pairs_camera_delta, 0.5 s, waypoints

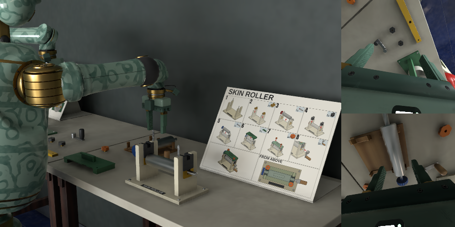R -52 56 1698, 0 98 22, 70 15 -70, 62. L -474 -97 1794, 2 97 22, -100 2 1, 110. Base. Camera 547, -1 -97 -23

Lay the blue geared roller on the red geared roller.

R: position x=+1 y=+8 z=+11 rotation rx=+0.5 ry=+0.1 rz=-0.4 | L: position x=+0 y=+0 z=-1 | base forward=+0 left=+0 turn_left=+0.0
